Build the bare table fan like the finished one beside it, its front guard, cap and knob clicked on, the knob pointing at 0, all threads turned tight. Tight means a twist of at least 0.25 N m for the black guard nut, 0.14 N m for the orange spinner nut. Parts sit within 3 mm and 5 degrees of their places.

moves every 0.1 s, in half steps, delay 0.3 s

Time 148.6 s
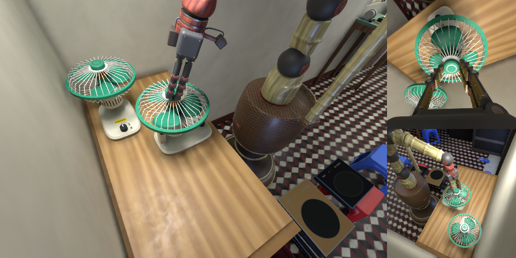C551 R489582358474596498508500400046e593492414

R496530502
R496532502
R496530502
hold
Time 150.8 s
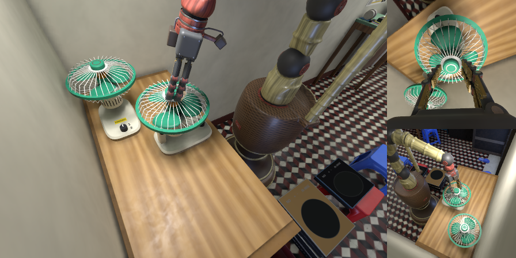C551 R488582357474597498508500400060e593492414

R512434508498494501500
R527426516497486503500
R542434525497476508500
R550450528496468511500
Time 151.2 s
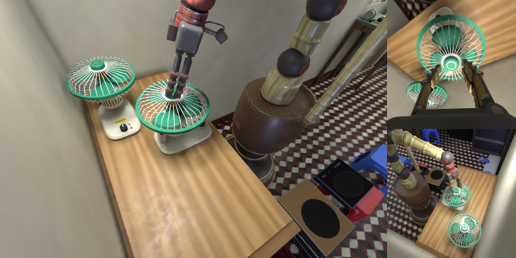C551 R488577358474597498509500400060e594491415

R553466531496466511500
R553470531497464512500
R551470530497468512500
R550472528496472511500
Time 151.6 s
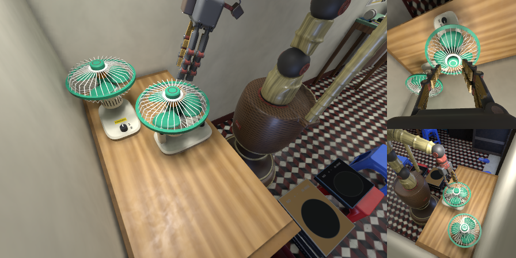C551 R497566362469595490526499404060e605488422

R536478521499482507500
R518488511
R503496503500498500500
hold
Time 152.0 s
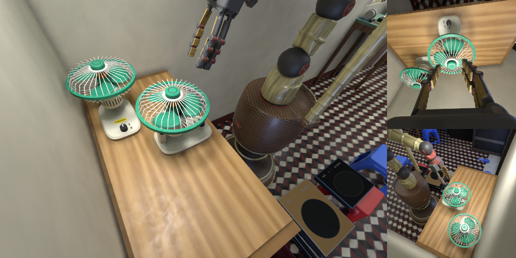C551 R507560368464591481546500411060e621488432

hold
hold
hold
R503496503
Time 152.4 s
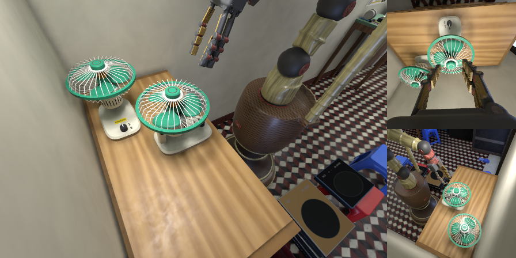C551 R508560368464591480548500412060e624488433

R503496503
hold
R502496504
hold
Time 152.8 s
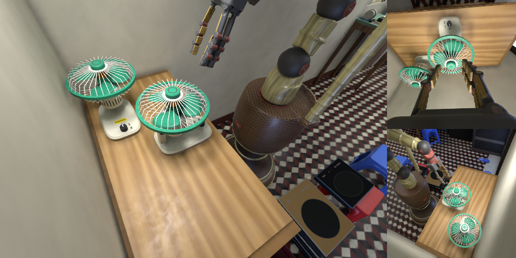C551 R508560368464591480548500412060e624488433

hold
hold
hold
hold
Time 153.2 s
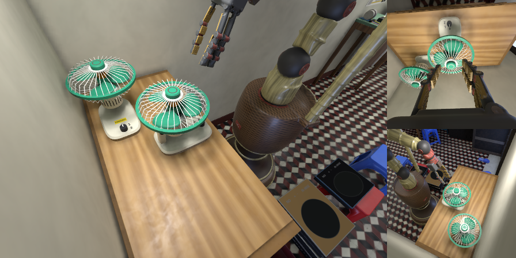C551 R508559368464591480548500412060e624488433

hold
hold
hold
hold
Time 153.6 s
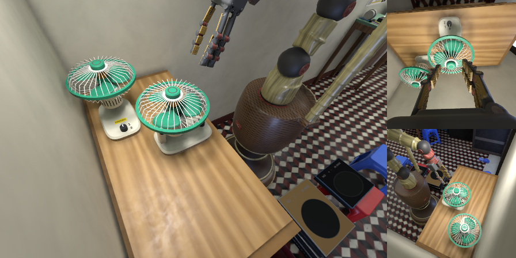C551 R508559368464591480548500412060e624488433

done
